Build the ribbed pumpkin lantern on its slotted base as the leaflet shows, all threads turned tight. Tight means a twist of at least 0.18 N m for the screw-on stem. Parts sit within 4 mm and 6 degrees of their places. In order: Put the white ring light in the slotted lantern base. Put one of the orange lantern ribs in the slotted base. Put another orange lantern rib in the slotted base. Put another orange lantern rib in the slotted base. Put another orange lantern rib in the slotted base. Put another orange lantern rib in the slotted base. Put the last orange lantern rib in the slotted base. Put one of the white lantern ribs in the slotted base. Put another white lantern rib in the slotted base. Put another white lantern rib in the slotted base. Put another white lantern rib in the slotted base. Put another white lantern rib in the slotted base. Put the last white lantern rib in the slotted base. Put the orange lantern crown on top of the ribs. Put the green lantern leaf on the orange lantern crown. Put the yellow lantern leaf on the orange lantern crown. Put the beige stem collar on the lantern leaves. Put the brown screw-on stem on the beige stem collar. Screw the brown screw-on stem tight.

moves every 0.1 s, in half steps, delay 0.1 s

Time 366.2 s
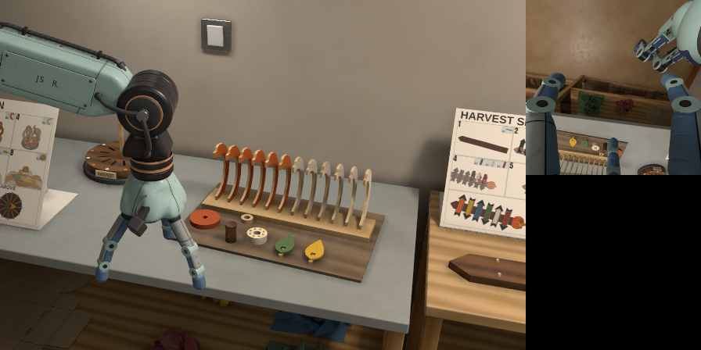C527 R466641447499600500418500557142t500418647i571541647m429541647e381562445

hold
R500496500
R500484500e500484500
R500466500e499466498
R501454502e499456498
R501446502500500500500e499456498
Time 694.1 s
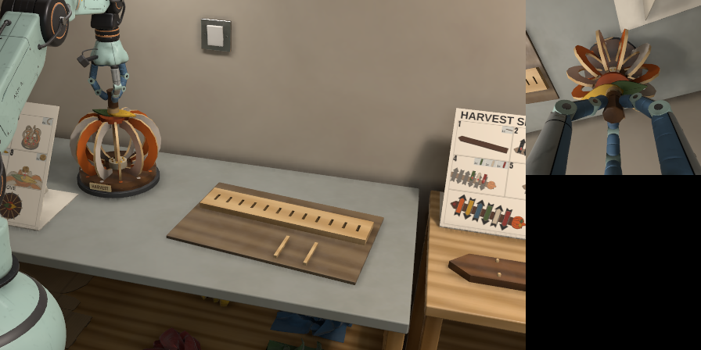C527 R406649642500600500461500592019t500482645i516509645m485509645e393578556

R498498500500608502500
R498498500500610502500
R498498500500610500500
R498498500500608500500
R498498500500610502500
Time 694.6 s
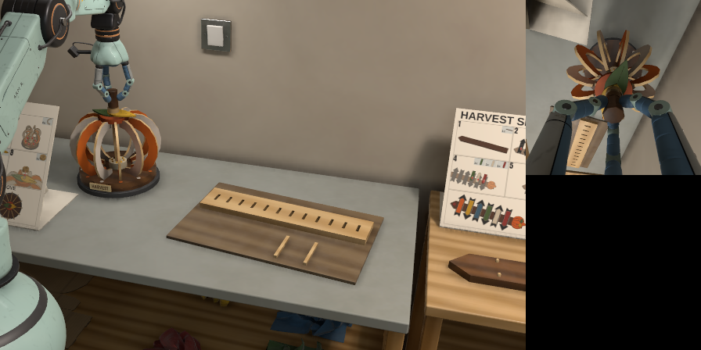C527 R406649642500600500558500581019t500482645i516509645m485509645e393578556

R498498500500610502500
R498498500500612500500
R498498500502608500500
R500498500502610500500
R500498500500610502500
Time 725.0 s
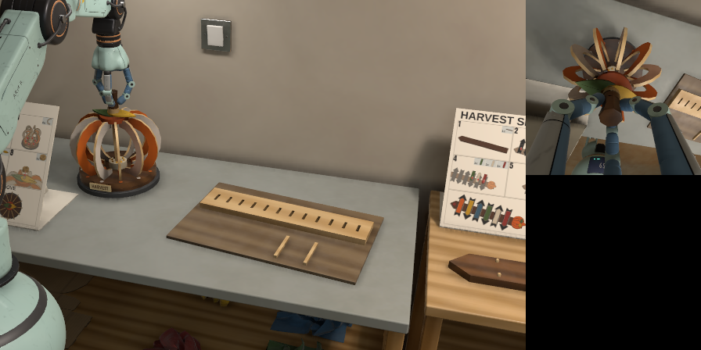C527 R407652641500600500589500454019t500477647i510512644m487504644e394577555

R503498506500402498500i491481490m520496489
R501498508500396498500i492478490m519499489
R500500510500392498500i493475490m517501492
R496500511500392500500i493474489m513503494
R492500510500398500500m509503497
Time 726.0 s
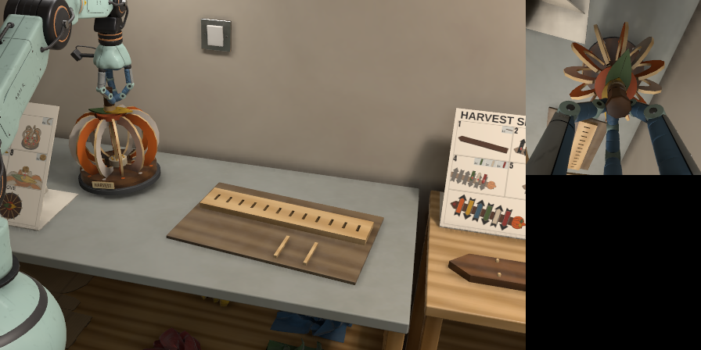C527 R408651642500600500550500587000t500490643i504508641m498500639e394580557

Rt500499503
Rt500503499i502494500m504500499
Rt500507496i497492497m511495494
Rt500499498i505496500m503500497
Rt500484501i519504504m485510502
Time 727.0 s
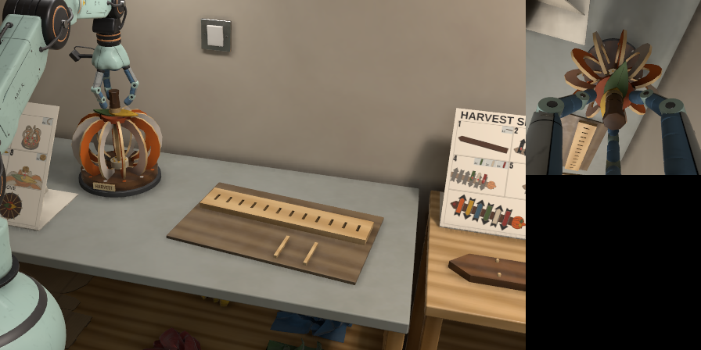C527 R406652642500600500549500587058t500462647i532519646m469518646e393580557

Ri497498500
Ri496498500
hold
hold
R495500497500508500500t500487500i510506500m489506500
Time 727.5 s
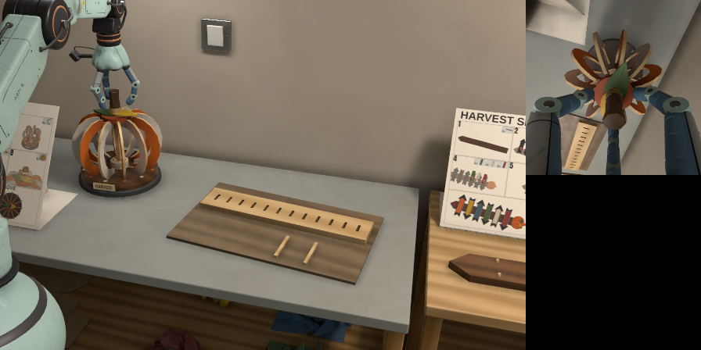C527 R406652642500600500549500587063t500461646i535520647m466520646e394580557

R491500494500518500500t500485500i512507500m487507500
R490498492500522500500
R490498490500522500500
R490500490500522500500
R490500492500522500500i501501500
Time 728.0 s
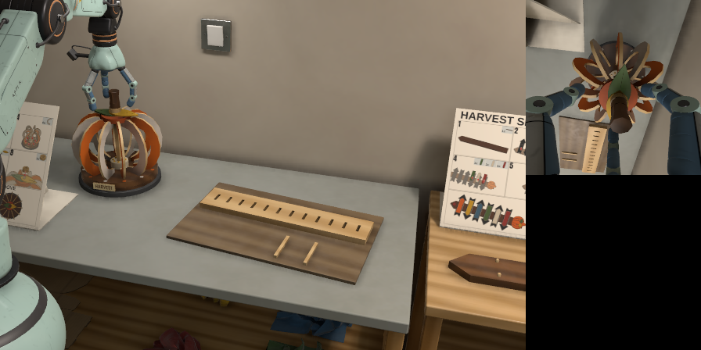C527 R404652640500600500563500577091t500446647i546526647m454527646e392577555

R488500492500522500500
R488500492500522500500
R488500492500520500500
R490502492500520500500
R493506493500516500500
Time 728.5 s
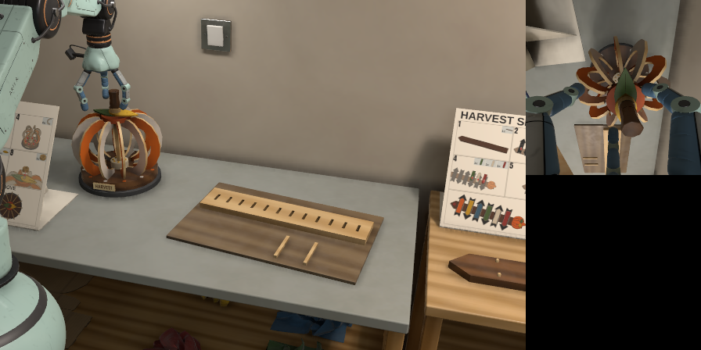C527 R401652638500600500578500563091t500446647i546527647m454527646e391573553

R495514495500510500500
R498522498
R500526500500502500500
R500526500
R500522500
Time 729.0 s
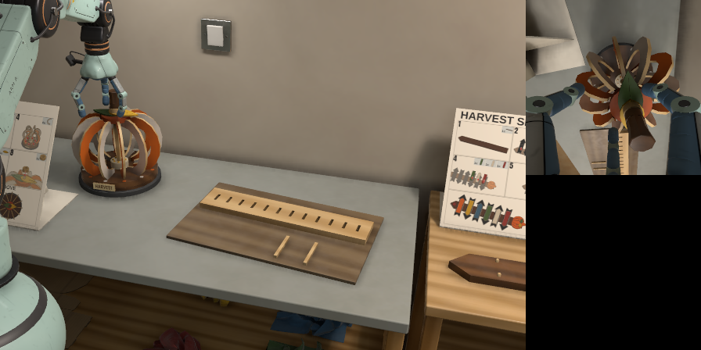C527 R400657637501600500582499557091t500446647i546527647m454527646e390573553

R500512500
hold
hold
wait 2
R509500502500486500500
R515500503500472500500
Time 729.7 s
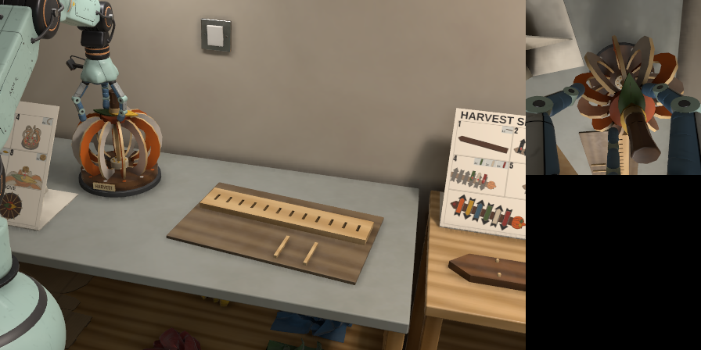C527 R400659637501600500581499558091t500446647i546527647m454527646e390574553

R513502502498472500500
R506500499500478500500
R504500497500484500500
R502500498500486500500
R502502500500488500500
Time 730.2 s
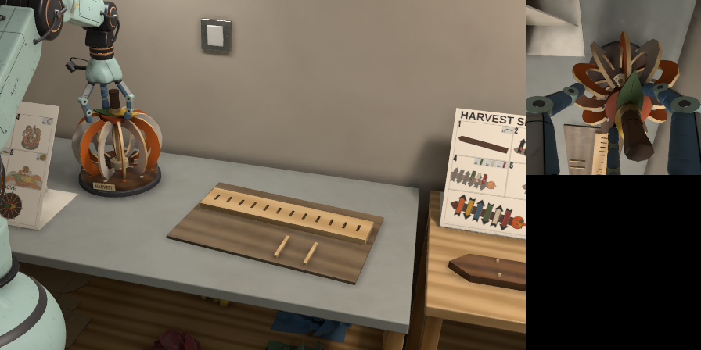C527 R403659637500600500567500574092t500446647i547527647m454527646e392574554

R502500500500488500500
R502500498500490500500
R502500498500492500500
R502500500500494500500i499498500m500502501
hold
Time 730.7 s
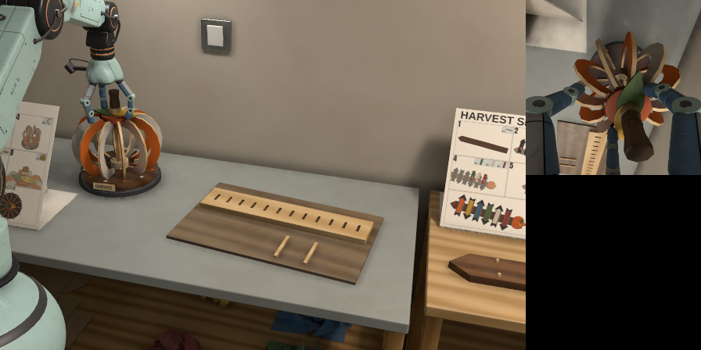C527 R403659637500600500560500580093t500446647i548529646m453525646e392574553

Ri498497500m501503501
Ri498497500
Ri498497500
R500502500i498496500m501504500
hold
Ri497496500
Rm501504499
R502502500500494500500m501505499
R502502498500490500500
R502500498498488500500i496496501
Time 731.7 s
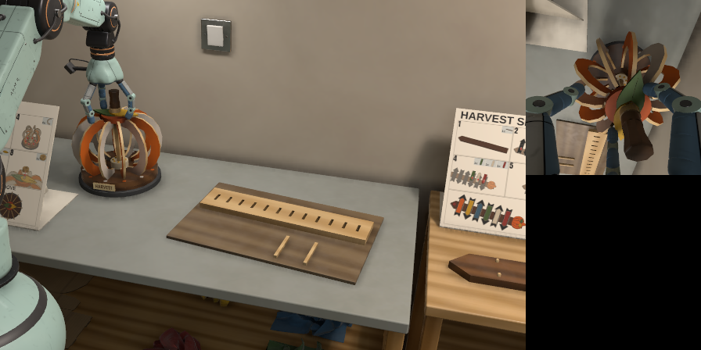C527 R403659637500600501558499581093t500446647i548528646m453526646e392574553

R502500500498486500500
R502502500500488500500i495494501
R502502500500490500500m502507500
Ri495492500
R500502502498494498500i494491500m503508500
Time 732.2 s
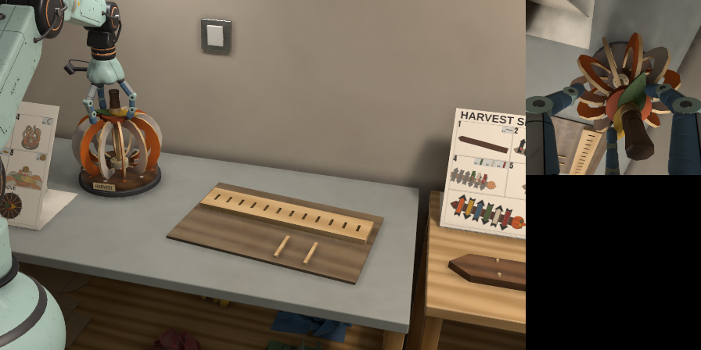C527 R404659636500600501551500586094t500446647i548530647m452525646e392573553

hold
R500504502i494491500m504509500
hold
Rm505509500
hold
Rm506510500
R500506502500500500500i494492501
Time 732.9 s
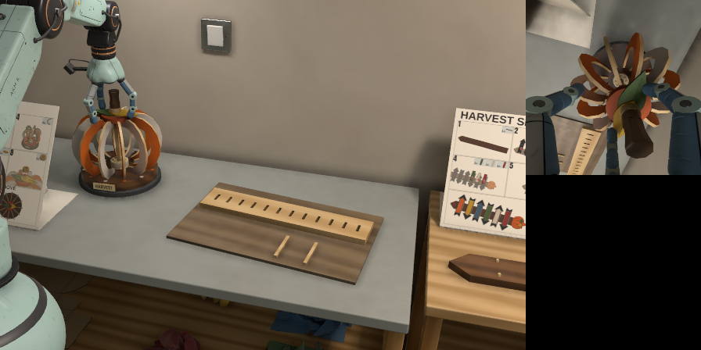C527 R404658636500600501550500587093t500446647i548527646m451525647e392573553

R496506503498512500500m506510500
R495506505498522500500i493493501m506510500
R493506507498528500500i493494500
R493508507498530498500m506507499
R495508505498524498500i495498500m506504499
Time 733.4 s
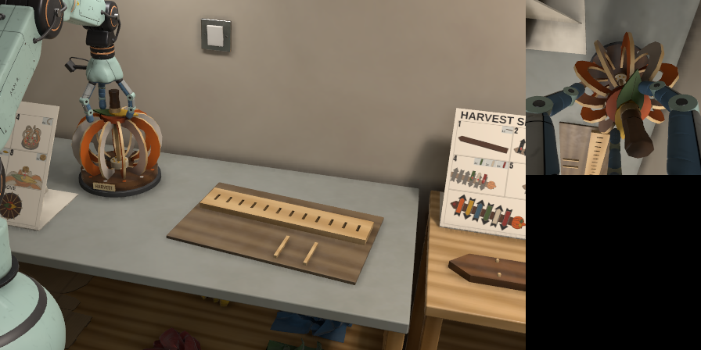C527 R403658637500600501565500576092t500446647i546520646m453532647e392574553

R497510505498516500500i497500500m507503499
R499512504i498503501m507501500
R500514502i499505501m507500500
R500514500498494498500i500507502m507498500
R502514500498488498500i501508502m507497500
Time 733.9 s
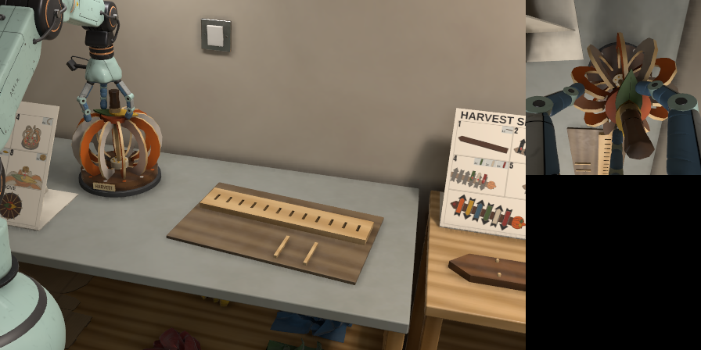C527 R402659638500600502572499569090t500446647i545518645m454535646e392574553

R502514500496484499500i501509502m506496500
R502514500496482499500i501510502m506496500
R502514500496482499500i501510502m506496501
R502514502496484499500i501511502m505495501
R504514501496484499500i501510501
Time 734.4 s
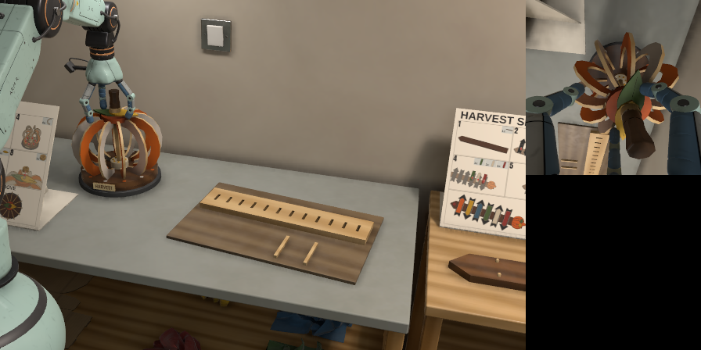C527 R403659637500600502561498579091t500446647i546525646m454529647e392573553

R504514501496484499500i501509501m505497500
R502514502494486499500m505499500
R502514502493490497500i501506501m505501500
R500514502495494497500i502505501m505503500
Ri502504501
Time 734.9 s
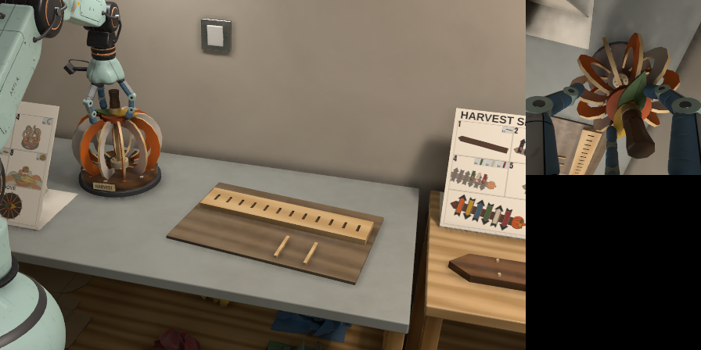C527 R404659636500600502551499586091t500446647i546530646m454523647e392573552

Ri502503501m504505500
Ri502502501
Ri502501502m504506500
Ri502500502m504507500
Rm503507499
Ri502499501m503507499
R499514504i502498501m503508499
R499508504496504499500i503498501m503508500
R497500505496508499500i503498501
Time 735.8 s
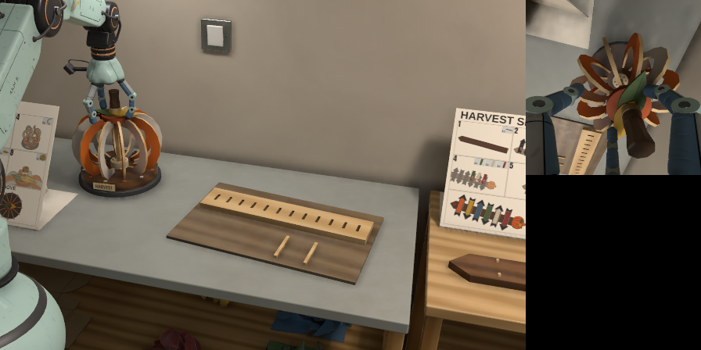C527 R404658636500600502552498586092t500446647i546530647m454525646e392572552

R495496507496514499500i503498501m503508500
R495494507496520499500i502498500
R495496507498528500500i499499499
R493500507500534500500i498499499m502503500
R493502507500536500500i498500499m502502500
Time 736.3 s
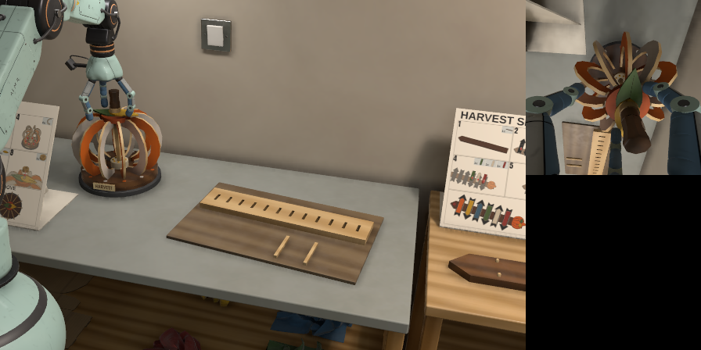C527 R403657637500600500568500574094t500446647i548527647m455532646e392574553

R493504505500534500500m500498500
R496508503500522500500m498495500
R498510502500510500500m497494500
R500508502
R500506500
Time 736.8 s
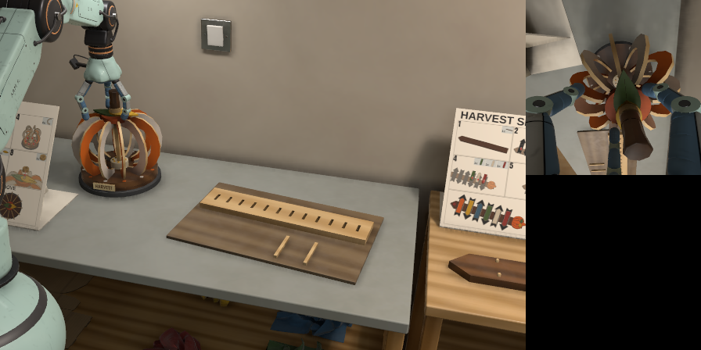C527 R402659639500600500582500558092t500446647i547527646m454528646e391576554

hold
hold
hold
R502500498500486500500
R503500495500474500500
R505500495500472500500
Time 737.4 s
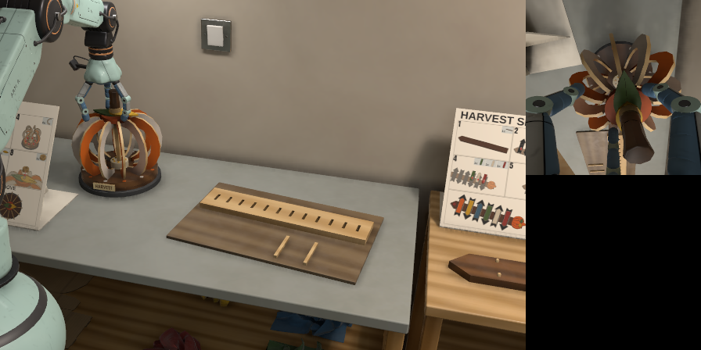C527 R402659638500600500579500561092t500446647i547527646m453527646e391575554

R505502495500474500500
R504502497500478500500
R504502497500482500500
R504502497500484500500m500502501
R504502497500484500500m499503501
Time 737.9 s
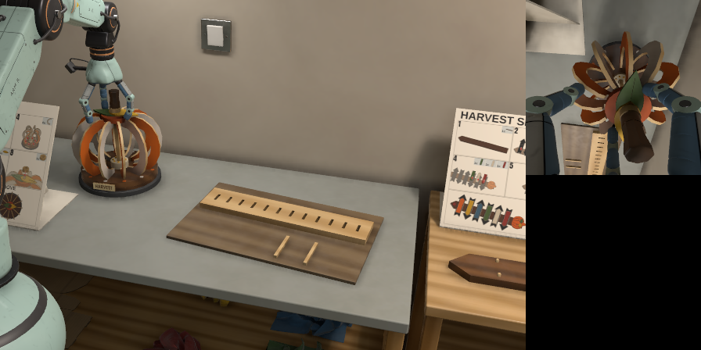C527 R403659637500600500564500577092t500446647i547528646m454525646e392574554

R504502499500486500500
R502502500500488500500
R502504500498490500500i498497500m498505500
R502504500498490500500i498496500m499507500
Ri497495501m499507500
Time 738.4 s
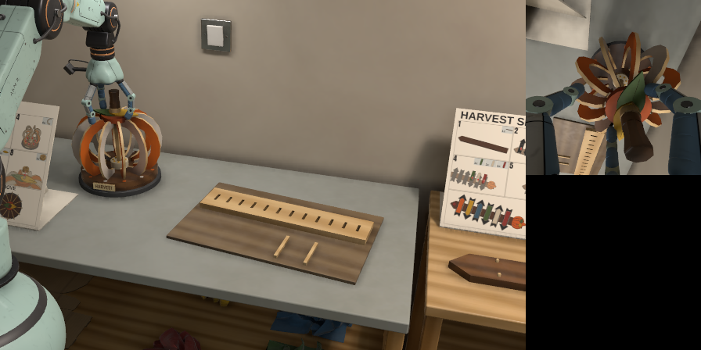C527 R403659637501600500554500584093t500446647i548530646m454523647e392574553

R502504500i497494501m499508500
Ri496493501m499509500
Ri495492501m499510500
Rm499510500
Ri495491500m499511500
Ri494491500m499511500
Ri494490500m499511500
R502504500500496500500i494490500m499512500
R502504500500494500500i493490500m500512499
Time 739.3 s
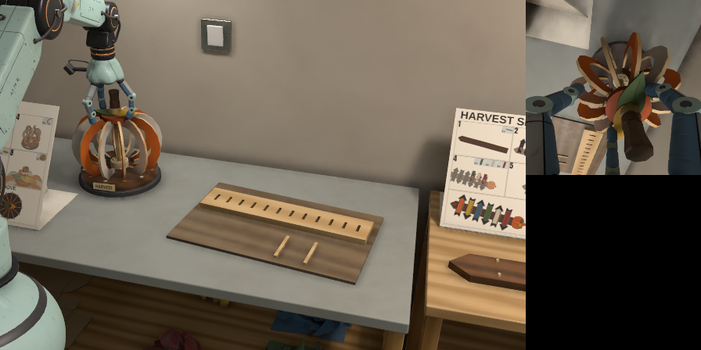C527 R404659637500600500553500585094t500446647i549530647m452525647e392574553

R502506500498490500500i493489500
R502506500498488500500m503510499
R502506500498488500500i492488500m505510499
R502504500498488500500i491488500
R502504500498488500500m507509500
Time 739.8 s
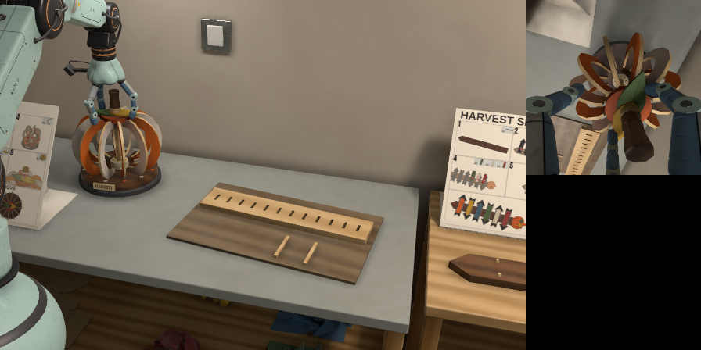C527 R404659637500600501548499588097t500446647i549529646m449528646e392574553

Ri490487500m508509500
hold
Ri489487499m509509499
hold
Ri488487499m510508499
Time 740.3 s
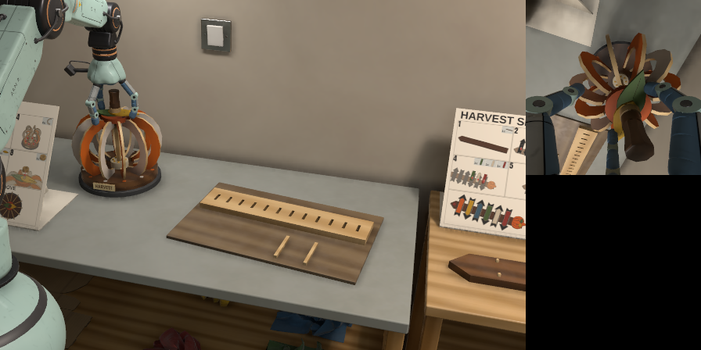C527 R404659636499600501545500589096t500446647i549528646m450528647e393574553

Rm511508500
Ri488487499
Ri487487499m512508500
R498504500498498498500
R496504501498506498500i486487499m513508499
R494502501500514498500m513508499
R494498503500518500500i485488499m514507499
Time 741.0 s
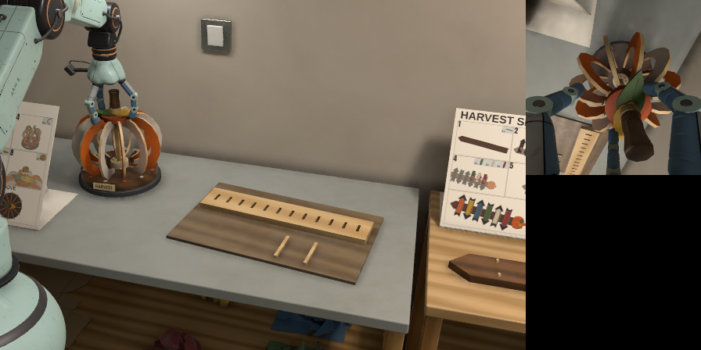C527 R404659637500600501549500587095t500446647i549526646m451529647e393574553

R494492503498518500500m514505499
R496484503498514500500i487492500m513503499
R496476503500508498500i490495500m512502499
R498470500500504500500i497502500m511502499
R498472500i508509501m499496501
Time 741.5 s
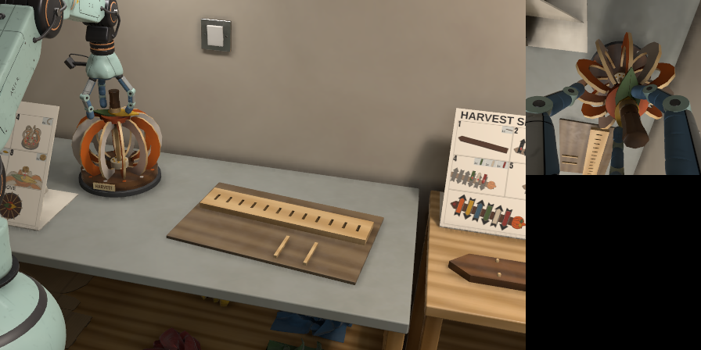C527 R403655637500600500561500579080t500446647i536516646m463534646e392573553

R500484500i510510500m492495501
R500492500i509507500m490495501
Rm493496500
hold
hold
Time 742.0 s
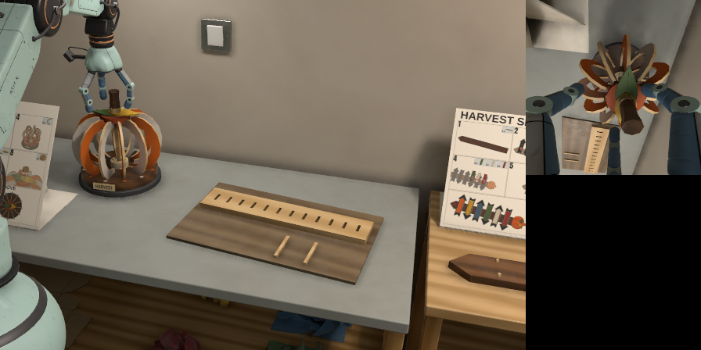C527 R403652637500600500561500579091t500446647i546526647m455528647e392572552

R503500507500490500500t500506500i495497500m505496500
R509500515500480500500t500512500i489494500m510494500
R511502516500478500500t500512500m511494500
R509502517500478500500t500512500i490494500m510494500
R509500517500478498500t500512500i490494500m510494500
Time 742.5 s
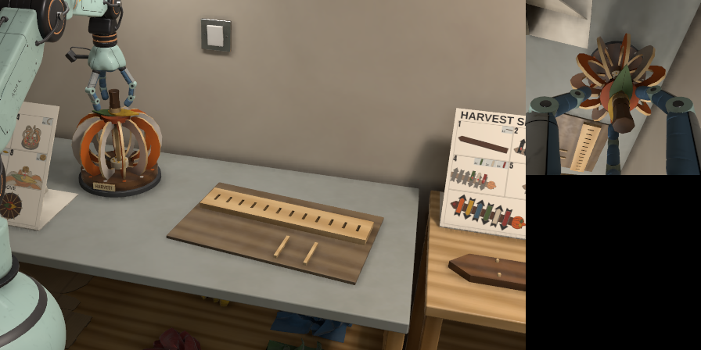C527 R405652640500600500550500586070t500457647i537521647m463521647e393575554

R511500516500478498500t500502500i497499500m503499500
R509500515500478500500t500508498i489494497m511494497
R509500515500480500500t500502500i498499500m502499500
Rt500510498i490494497m510494497
Rt500501501i500500501m500500501
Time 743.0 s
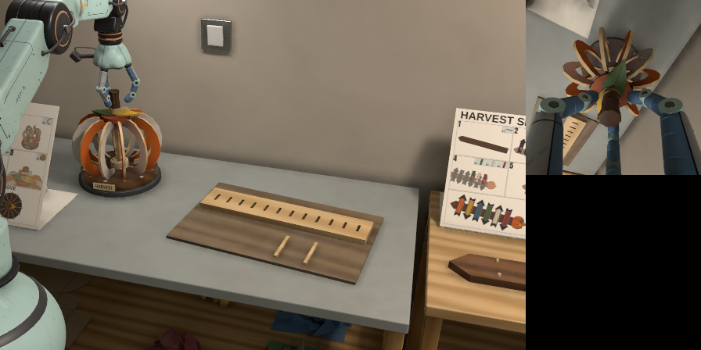C527 R407652644500600500533500595047t500468646i527516646m473516646e394582558

R500500500t500505499i493496499m507496499
Rt500498501i503501502m497502502
hold
Ri504502501m496502501
hold
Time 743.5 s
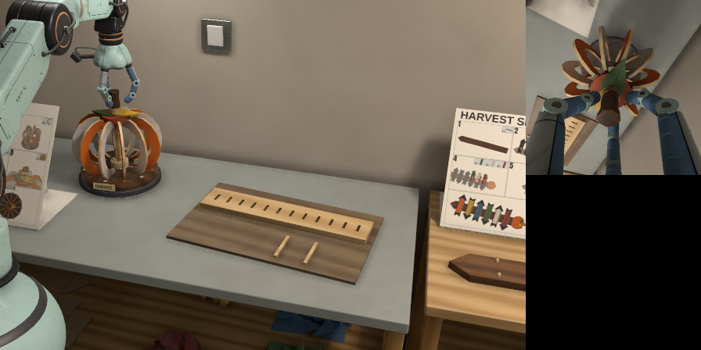C527 R407652644500600500533500595044t500470646i526515646m474515647e394583558

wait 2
Rt500511500i490494500m510494500
hold
Rt500512500i489494500m511494500
Rt500502500i492496500m508495500
Rt500506497i495498497m504497497
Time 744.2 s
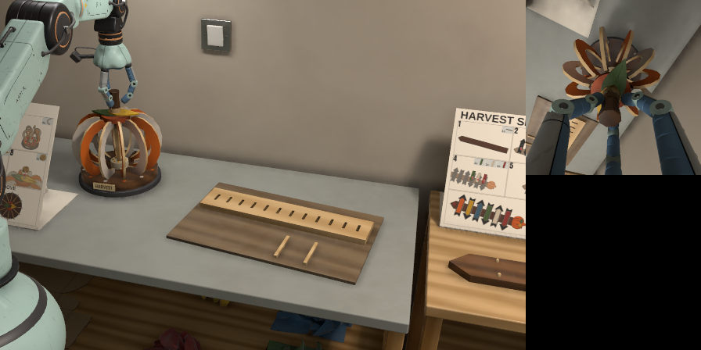C527 R407652644500600500533500595027t500476648i518510647m482510647e394583558

Rt500513493i489494492m511494492
Rt500521490i482490487m518490487
Rt500521490m518490488
R500498502502506500500i484489489
R503498504502520500500m516489489
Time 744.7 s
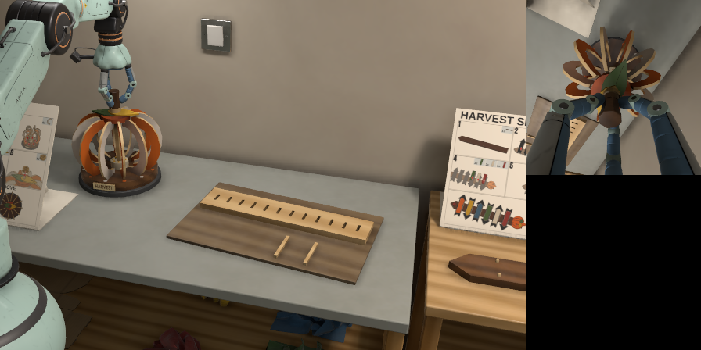C527 R407652644500600499533500595020t500477647i513509644m487508644e394583558

R503498504500532500500
R502498502500534500500
R502498502502534500500m514488490
R500498502502530500500
R501498504502524500500i480492489m511486491
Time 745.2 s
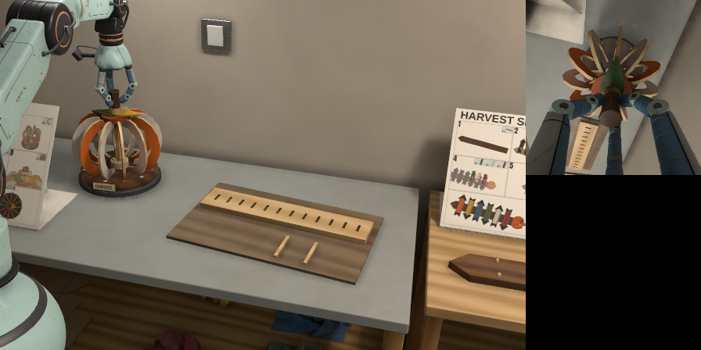C527 R408652643500600499555500584020t500477646i516506645m489510644e394583558

hold
Ri479494488m509485491
hold
hold
R500500502500506500500i481494490m509483491
R500500502500510500500
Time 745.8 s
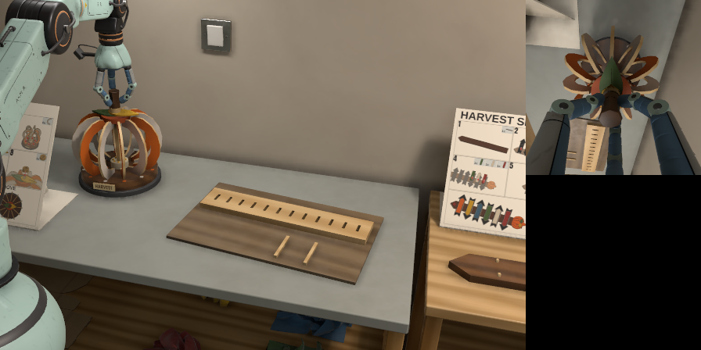C527 R408652644500600500563500578020t500477646i515507644m489510644e394582558

R502498502502512500500
R502498502502512500500
R502500502500510500500m508481491
R502500502500508500500
hold
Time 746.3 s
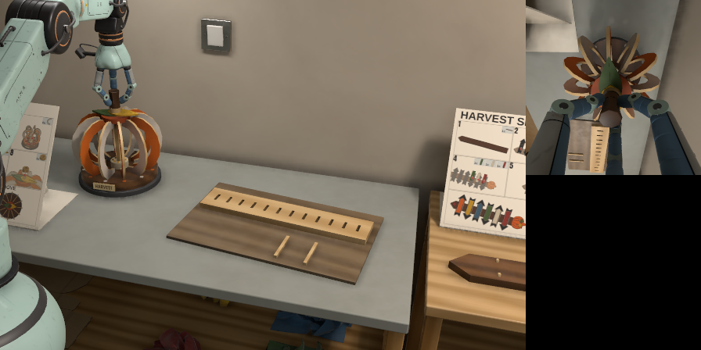C527 R408652643500600500569500572020t500477646i515507644m489510644e394583558

hold
Rt501520490m507480491
hold
hold
R502500502500506500500t501521490i482495491m507479491
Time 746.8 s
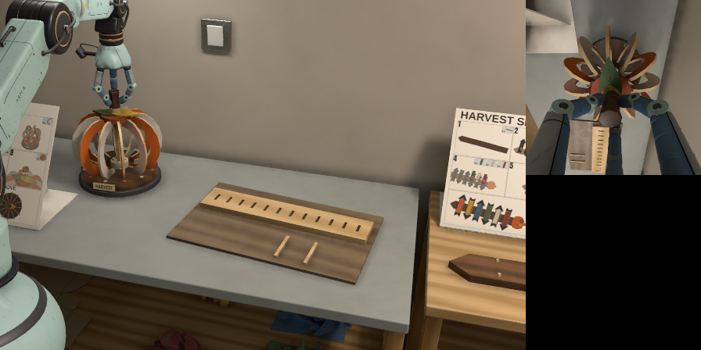C527 R408652644500600500570500571020t500477646i515506644m489509644e394582558

R502500502500512500500
R502500502502512500500
R502500502502512500500
R502500502500512500500
R502500502500512500500
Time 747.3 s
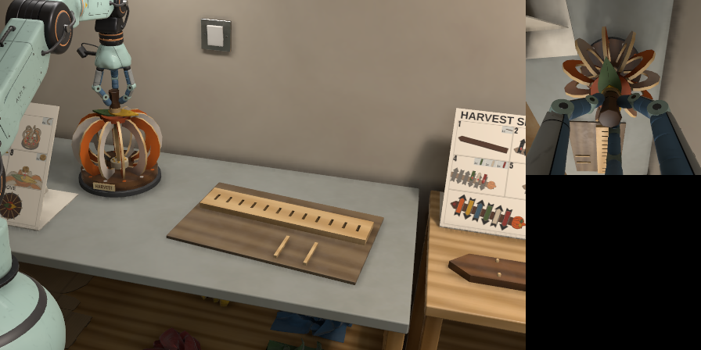C527 R408652644500600500575500566020t500477647i514507644m488509644e394582558

R502500502500512500500t501521489i483495491m507479490
hold
R500500502502506500500
hold
R500500500500502500500
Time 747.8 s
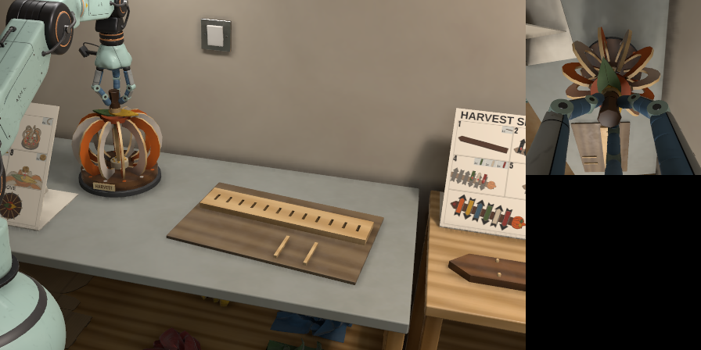C527 R408652644500600500579500561020t500476646i514507644m488508644e394582558

hold
hold
Rt501517492i488496494m508487493
Rt500506498i496498498m502495498
Rt500499500i501500500m499500500
Rt500497500i502502500m497501500
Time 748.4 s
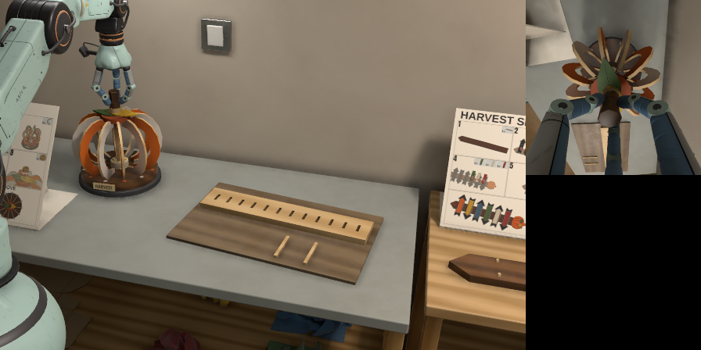C527 R408652643500600500580500561020t500476646i514507644m488509644e394582558

Rt500495500i504503500m495502500
Rt500489499i513509501m485507501
Rt500491500i513508502m486507502
Rt500496500
hold
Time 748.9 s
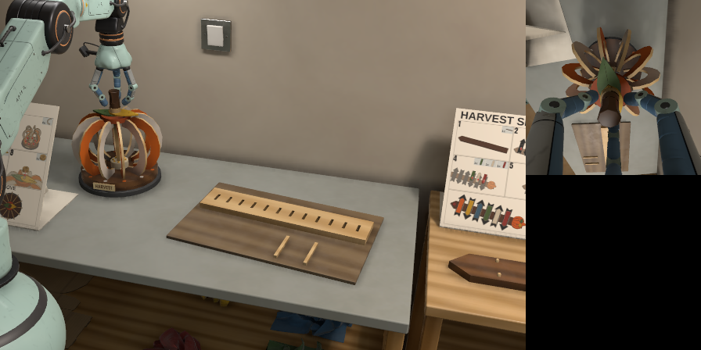C527 R408652644500600500580500560045t500465646i525514645m476514645e394582558

Ri502501501
Rt500501500
Rm499500500
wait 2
R500498500
R500486500
R498472498
R497460496
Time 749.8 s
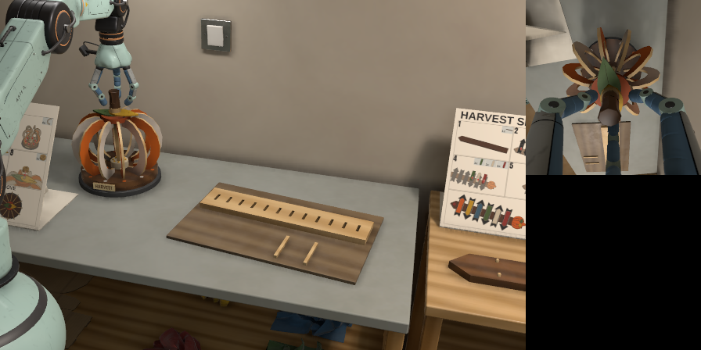C527 R408651644500600500580500560052t500466647i529517647m471517646e394582558

R497454496
R495452497
R496454499
R498464498
R500478498
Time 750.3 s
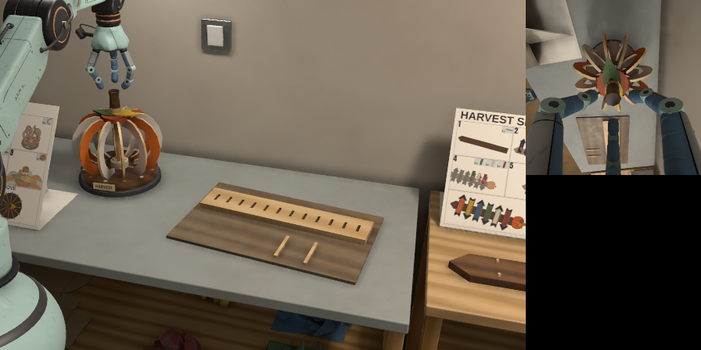C527 R407639643500600500580500560052t500466647i529517647m471517646e394580557

R500488498
hold
hold
hold
R504504489503512506500t500505500i495497500m504498500
